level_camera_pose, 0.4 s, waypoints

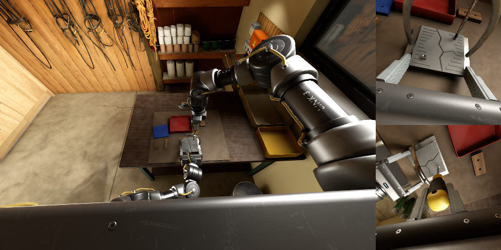R 46 614 420, -1 100 -1, 13 1 99, 32. L 17 785 339, -4 57 82, 100 0 5, 101. Base. Head -2 55. Camera 819, 0 82 57, 100 0 0
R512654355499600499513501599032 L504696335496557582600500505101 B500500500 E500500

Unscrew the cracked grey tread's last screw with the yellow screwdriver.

R512655357500600500434500575000 L504696335496557582600500504091
